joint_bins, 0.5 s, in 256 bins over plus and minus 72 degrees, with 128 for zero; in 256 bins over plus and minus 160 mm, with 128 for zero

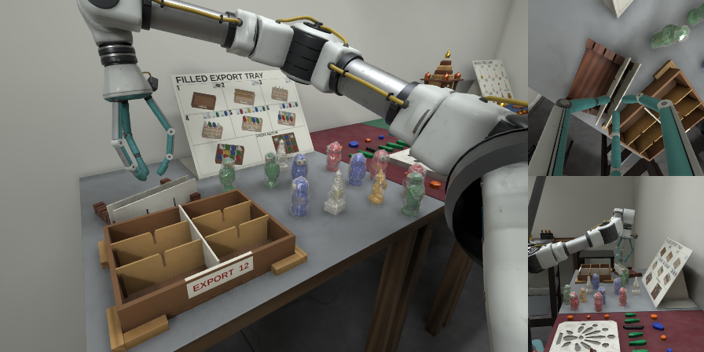R joints 129 20 -89 78 116 -105 -110, 684 -48 100, -16 2 -99, -98 14 16, 27, tips 0 -20 199, 17 10 199, -17 10 199. Torso joints 127. Base. Camera 197 229 320, 53 -74 -41, -81 -58 -1

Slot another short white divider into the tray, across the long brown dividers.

126 128 128 129 126 129 127 40 128 128 128 128 128 128 128 128 128 128 128 128 128
